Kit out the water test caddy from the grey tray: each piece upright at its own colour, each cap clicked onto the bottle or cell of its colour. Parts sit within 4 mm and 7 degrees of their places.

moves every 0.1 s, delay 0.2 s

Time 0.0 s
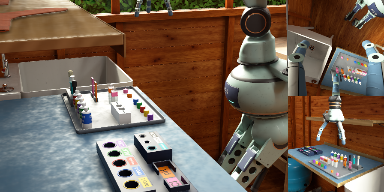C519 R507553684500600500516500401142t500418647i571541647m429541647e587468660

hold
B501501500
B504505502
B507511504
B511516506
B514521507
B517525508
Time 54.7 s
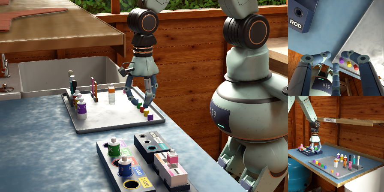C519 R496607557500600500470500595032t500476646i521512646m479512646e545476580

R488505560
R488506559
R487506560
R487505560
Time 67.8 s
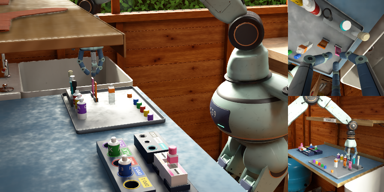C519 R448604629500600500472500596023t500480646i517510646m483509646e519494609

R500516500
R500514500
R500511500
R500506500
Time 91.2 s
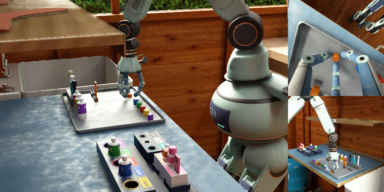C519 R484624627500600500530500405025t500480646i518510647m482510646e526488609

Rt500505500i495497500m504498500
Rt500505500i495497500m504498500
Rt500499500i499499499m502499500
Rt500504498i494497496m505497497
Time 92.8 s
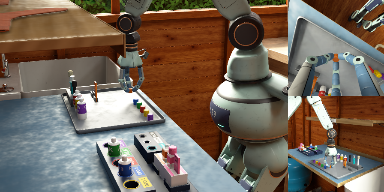C519 R486616616499600500530500405014t500485646i512507646m486508646e533481603

R511492441t500509495i489493494m511493493
R511492440t500510495i488493493m513492493
R511493440
R510493440498500499500
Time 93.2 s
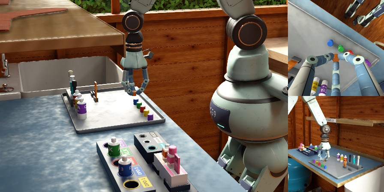C519 R490612591500600501530501405013t500485646i512507646m486508646e540477592

R511493440m512492493
R511492440
R511492439
R510493440
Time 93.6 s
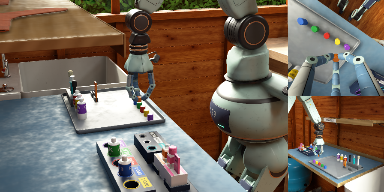C519 R495608565500600500530500405013t500485646i512507646m486508646e544476583

R510493439
R510493440
R511493439
R511493440498500499500
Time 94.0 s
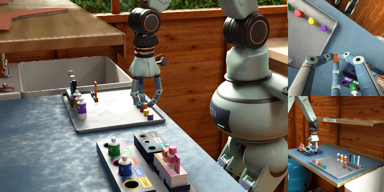C519 R499605539500600500530500405013t500485646i512507646m486508646e546478573

R511492439
R511493440
R511493439
R510493440
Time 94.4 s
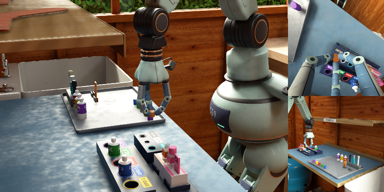C519 R504602513501600499530499405013t500485646i512507646m486508646e546482562

R510493441
R510493445498500500500
R509495452
R507498460
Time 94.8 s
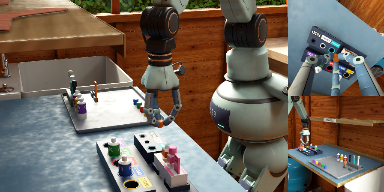C519 R508599487501600498530498405013t500485646i512507646m486508646e547488550

R505504470t500508496i490494495m510493494
R503508480t500507497i491495496m509494495
R501506491i492496496
R501502498i492495496m508494495
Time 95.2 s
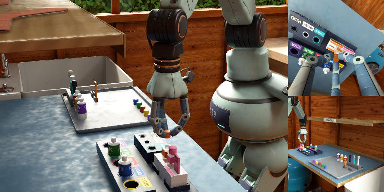C519 R511600473501600498530498405014t500485646i513507646m486508646e547495541

hold
hold
R499503499500500499500
R499506499501500499500
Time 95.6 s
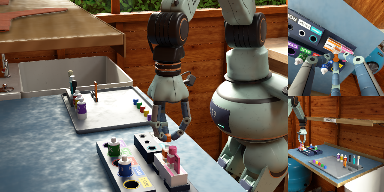C519 R511600473501600497530497405014t500485646i513507646m486507646e547495541

R500507499
R501507500
R500507500
R500507500
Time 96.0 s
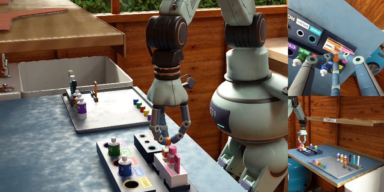C519 R511603472502600498530498405014t500485646i513507646m486507646e546497539

R500505500
hold
hold
Rt500504498i495497498m505497498
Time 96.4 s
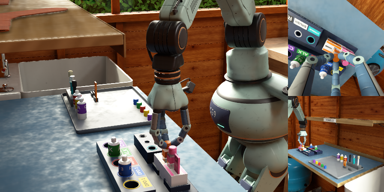C519 R511605472502600498530498405014t500485646i513507646m486507646e545498539

R500499499t500500499i499500500m501500500
Rt500498500i502501500m498501500
R500497500t500497500i503502500m497501500
R499490501
R498484503
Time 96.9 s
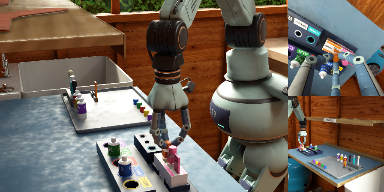C519 R511605472502600498530498405018t500483646i514508647m485508646e546498539

R494484516t500499500i502501500m500501500
R487489531
R481494545501500500500i501501500
R478498554t500499501
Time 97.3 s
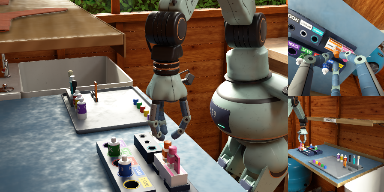C519 R509599477501600498530498405022t500481646i516509647m483509646e546492545

R476500558m499500501
R476501559
R476501559
R475500558
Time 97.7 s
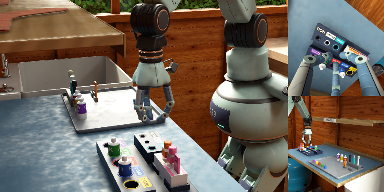C519 R499598500502600499530498405023t500480647i517510647m483510647e543485558

R476500558
R476501558
R476501558501500501500
R475501558
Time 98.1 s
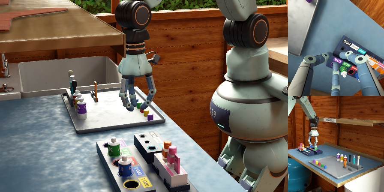C519 R489598526502600498530498405024t500480647i517510647m482510647e541481570

R476501557
R476501558
R476500558
R476500559
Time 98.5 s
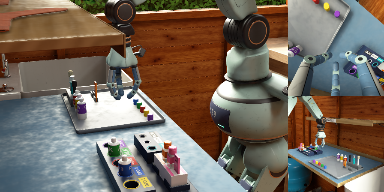C519 R479599551501600498530498405024t500480647i517510647m482510647e539480580

R476501558502500501500
R476501558
R476501558
R476501557
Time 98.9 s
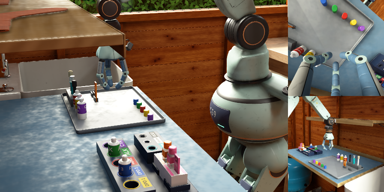C519 R468599577501600499530499405024t500480647i517510647m482510647e534481588

R476501557
R477501554
R480502548
R483504540
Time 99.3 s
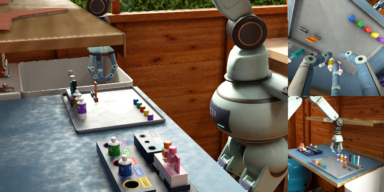C519 R458599602501600499530499405024t500480647i517510647m482510647e527486598

R487507530
R492510519
R497507508
R499503502
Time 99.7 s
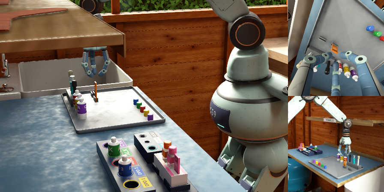C519 R452601618501600499530499405024t500480647i517510647m482510647e522491604

hold
hold
R500505500
R500510500500501500500
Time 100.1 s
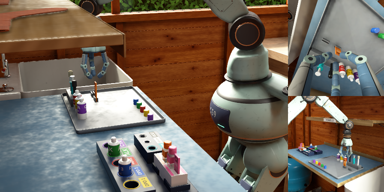C519 R451603619500600500530500405024t500480647i517510647m482510647e521491604

R500515500
R500517500
R500515500
R500511500
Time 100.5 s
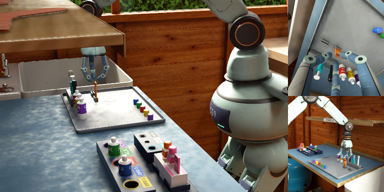C519 R451608619500600500529500404024t500480647i517510647m482510647e519494605

R500507500
hold
R500500500
hold
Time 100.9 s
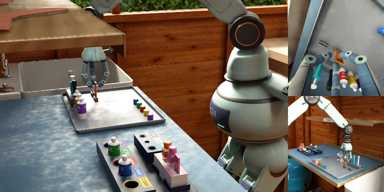C519 R451612619500600500529500404024t500480647i517510647m482510647e517495605

Rt500506500i496497500m505497500
hold
Rt500506500i495497500m506497500
Rt500506500i495497500m506497500
Rt500506500i495498500m506497500
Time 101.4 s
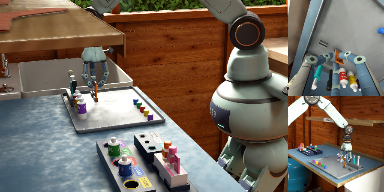C519 R451612619500600500529500404015t500485647i514508647m486507647e518495605

Rt500506499i495497499m506497499
Rt500506499i495497499m506497499
Rt500502499i498499499m503499498
Rt500504498i494497497m507496496
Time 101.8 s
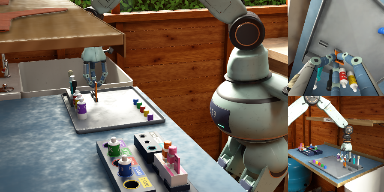C519 R451612619500600500529500404003t500492647i509505647m492505647e518495605

Rt500507496i490495494m511494493
Rt500509495i488494493m512493492
hold
hold
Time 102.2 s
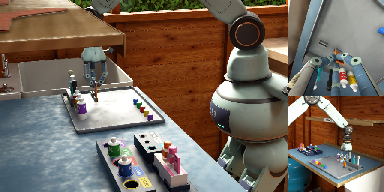C519 R451612619500600500529500404001t500493647i509505647m493504647e518495605

R500490500m511494493
R501481498
R505479489
R509483478
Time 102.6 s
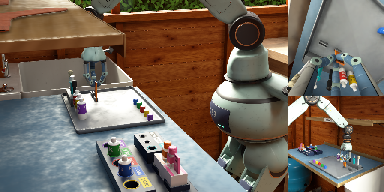C519 R451609619500600500529500404000t500493646i508505646m493504646e519493604

R515488464
R519494452
R522496446
R523497445500500499500
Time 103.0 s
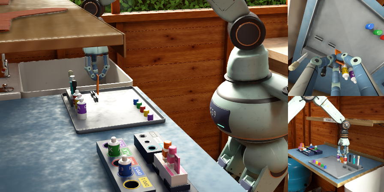C519 R456603607500600500529500404000t500493646i508505646m493504646e526487597

R524497444
R523497444
R523496444499500499500
R523497444
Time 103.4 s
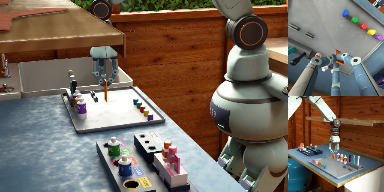C519 R466601583500600501529501404000t500493646i508505646m493504646e533482588

R523497445499500499500
R523497444
R523496444499500499500
R523496445
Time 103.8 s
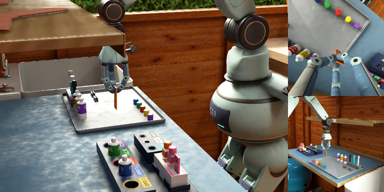C519 R476600558501600501529500404000t500493646i508505646m493504646e538480579

R523497444499500499500
R523497445
R522497445499500499500
R523497444
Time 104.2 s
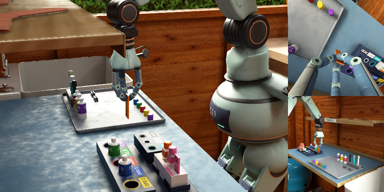C519 R486598534502600501529500404000t500493646i508505646m493504646e541481570

R523497443499500499500
R523497444
R522497446499500499500
R521497449
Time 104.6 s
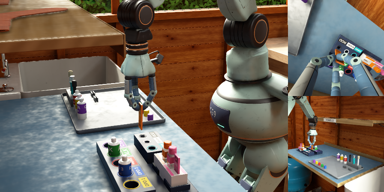C519 R496597509503600500529500404000t500493646i508505646m493504646e543485559

R519498455499500499500
R516501463
R511506473499500499500
R507509482t500507496i488494493m511494494
